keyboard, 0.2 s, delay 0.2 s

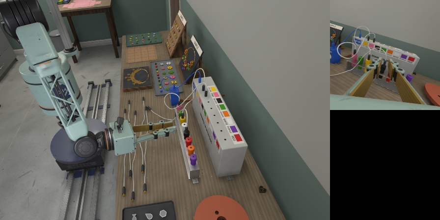R -27 677 648, 92 16 34, 37 -13 -92, 26. Camera 844, -4 66 75, 100 7 0

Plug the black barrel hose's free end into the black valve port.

> a9 w18 k14 q11 l2 x2
